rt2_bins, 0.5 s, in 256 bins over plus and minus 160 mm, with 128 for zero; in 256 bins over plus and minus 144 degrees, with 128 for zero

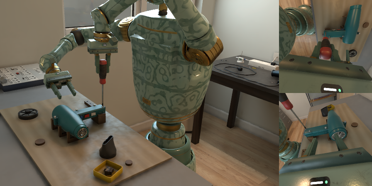R 473 -155 119, -2 91 -42, 100 2 1, 56. L 364 -37 243, 2 0 -100, 97 -26 1, 29. Base. Camera 913 911 586, -57 -73 -37, -80 60 4

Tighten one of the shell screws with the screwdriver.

0 128 128 128 128 128 128 125 127 128 126 128 128 72 252 128 128 128
